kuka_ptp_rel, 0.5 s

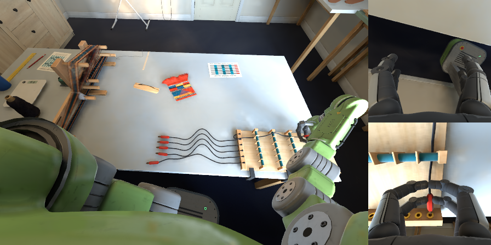R joints 32 35 17 48 136 124 94, 554 -495 767, 0 0 -100, 98 18 0, 0, tips 18 -9 130, 18 5 130, -18 13 131, -18 -12 131. L joints 88 -45 80 79 117 152 141, 95 498 821, 0 0 -100, 37 -93 0, 126, tips 18 74 147, 18 -74 147, -18 -74 147, -18 74 147. Torso joints 629. Base. Camera 98 15 1460, 50 12 -86, 23 -97 0

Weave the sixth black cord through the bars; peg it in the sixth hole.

R: PTP_REL {A1 0.66, A2 1.79, A3 -1.24, A4 -1.47, A5 0.82, A6 -1.65, A7 0.08}
